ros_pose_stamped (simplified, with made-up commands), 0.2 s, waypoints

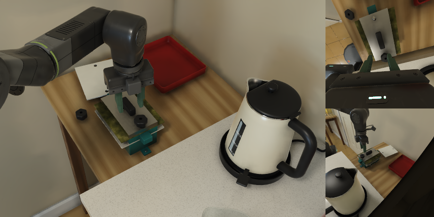R 415 -393 156, 0 0 -100, 10 -99 0, 43. Camera -223 -273 838, 65 -21 -73, -28 -96 3
pose: {position: {x: 0.4150, y: -0.3928, z: 0.1563}, orientation: {x: -0.999, y: -0.050, z: 0.001, w: 0.001}}
gripper: {position: 0.0432}

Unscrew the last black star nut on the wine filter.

pose: {position: {x: 0.3938, y: -0.4130, z: 0.1394}, orientation: {x: -0.974, y: 0.225, z: 0.000, w: 0.003}}
